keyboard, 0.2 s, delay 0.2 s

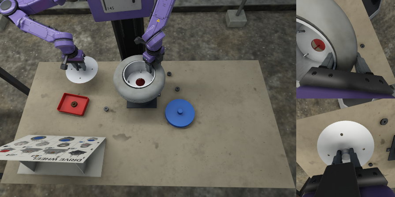R -397 827 574, 0 100 0, 100 0 -2, 27. L 3 768 532, 0 100 0, 72 0 69, 56. Base. Camera 957, -3 91 42, 100 3 0

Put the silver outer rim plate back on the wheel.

R> d12 r19 s4 x27 L> x40
